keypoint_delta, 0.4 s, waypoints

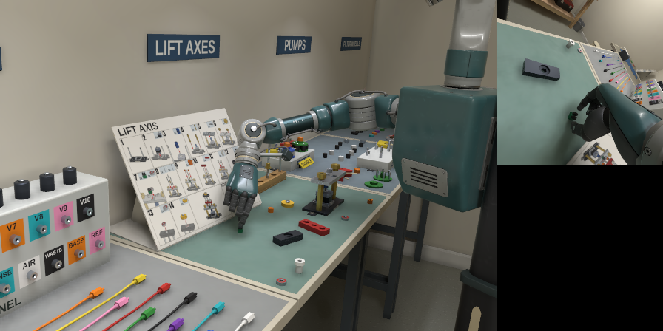R 5 471 1162, -18 98 -2, 3 -1 -100, 14, tips 15 26 124, 15 68 125, 6 44 74, -10 41 66, -21 39 60. Base. Camera 504, 1 27 96, 100 -5 0

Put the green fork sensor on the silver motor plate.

R498512499501499506501499497t501499500i500501500m500500500r500500500l500501500 B500500500
